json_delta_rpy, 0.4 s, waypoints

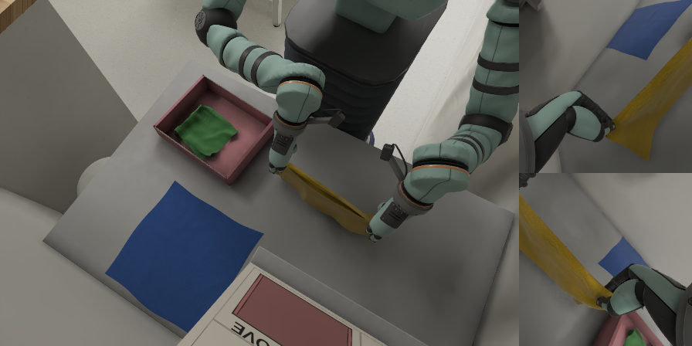R 418 49 929, -22 -1 -97, 97 4 -22, 0, tips 11 36 102, 14 46 104, 4 46 104. L 430 274 932, -20 1 -98, -98 3 20, 0, tips 15 -38 102, 14 -49 105, 4 -43 103. Base. Camera 674 181 1598, -28 -23 -93, -57 82 -3

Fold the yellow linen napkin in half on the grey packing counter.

{"right": {"position": {"x": -23.5, "y": -7.5, "z": 12.4}, "rotation": {"roll": -0.3, "pitch": 4.3, "yaw": 1.4}, "thumb": {"thumb_x": 4.8, "thumb_y": 20.2, "thumb_z": -10.0}, "index": {"index_x": 2.1, "index_y": -14.5, "index_z": -6.2}, "middle": {"middle_x": 0.4, "middle_y": -6.3, "middle_z": -3.0}}, "left": {"position": {"x": -26.2, "y": -6.7, "z": 18.4}, "rotation": {"roll": 0.1, "pitch": 4.2, "yaw": 1.5}, "thumb": {"thumb_x": 1.3, "thumb_y": -17.3, "thumb_z": -9.7}, "index": {"index_x": 3.2, "index_y": 18.3, "index_z": -8.0}, "middle": {"middle_x": 0.4, "middle_y": 4.9, "middle_z": -2.7}}}
